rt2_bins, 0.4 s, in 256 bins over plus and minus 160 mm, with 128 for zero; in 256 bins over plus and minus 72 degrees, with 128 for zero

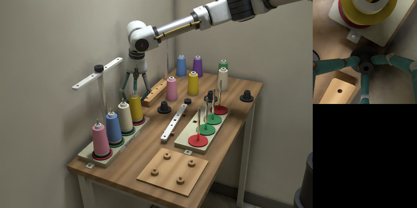R 731 -136 47, 12 1 -99, 99 9 12, 22, tips 0 -16 199, 16 9 199, -15 9 199. Base. Camera -1 799 714, 48 -72 -50, -84 -54 -4

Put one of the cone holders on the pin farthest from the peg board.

0 73 96 162 128 128 128 244 128 128 128 128 128 128 128 128 128 128 128 128
